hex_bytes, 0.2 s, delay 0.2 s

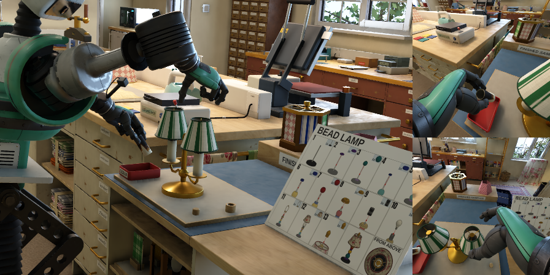R -1 263 1627, -13 85 51, 96 -2 28, 84, tips 15 -3 124, 24 96 126, 6 96 125, -10 40 62, -22 39 57. L -182 441 1869, 57 81 -13, -22 0 -98, 21, tips 15 -29 124, 24 -65 125, 6 -66 125, -10 -42 57, -22 -41 53. Base. Camera 572, 1 22 98, 100 -6 0

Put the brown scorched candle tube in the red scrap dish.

80D7876D68008008002078008008008008008008008008008007FF8138008008007FB8078058218017D4EE3800800800800800800800800800800800800800800800800800800
